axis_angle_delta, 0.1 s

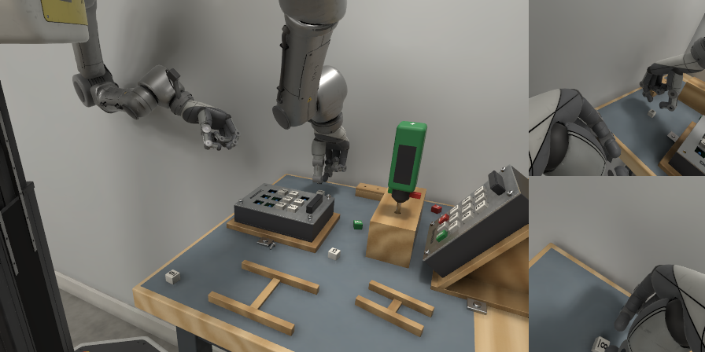R 617 -9 918, -10 -12 -99, 65 74 -16, 8, tips 17 33 122, 18 68 123, 7 47 80, -11 44 71. L 395 82 980, 21 -69 -69, -92 -38 9, 3, tips 17 -36 122, 19 -65 124, 7 -47 81, -11 -44 71. Base. Camera 361 -742 1230, 15 92 -36, 99 -16 1

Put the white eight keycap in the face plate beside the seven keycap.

right position: 0.0 0.0 0.0; rotation: -0.17 -0.98 -0.12 0.1; thumb: 0.0 0.0 0.0; index: 0.0 0.0 0.0; middle: 0.0 0.0 -0.1; ring: 0.0 0.0 0.0
left position: 0.0 0.0 0.0; gripper: 0.4; thumb: 0.0 0.1 0.0; index: 0.0 0.0 0.0; middle: 0.0 0.0 0.0; ring: 0.0 0.0 0.1
